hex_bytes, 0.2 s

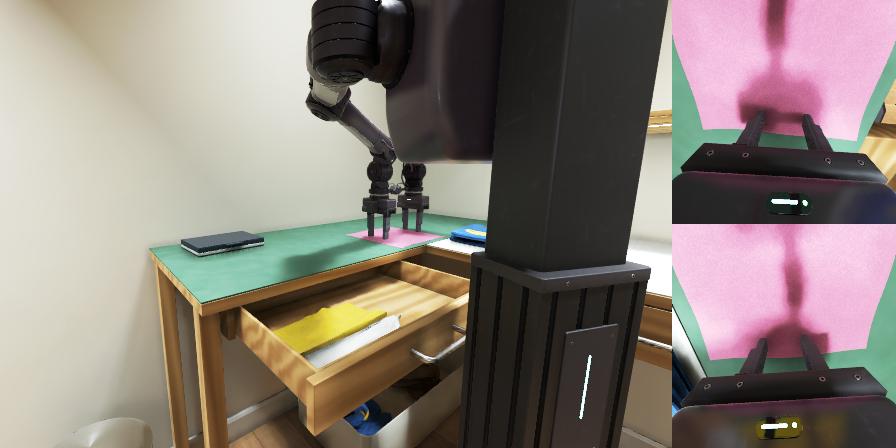R 285 212 1138, 0 100 0, -65 0 76, 48. L 142 212 1016, 0 100 0, 65 0 -76, 54. Base. Camera 1031, 0 17 99, 100 0 0

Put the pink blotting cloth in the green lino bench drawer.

8027FF83F8008008009027FB7FE83C800800800824800800800
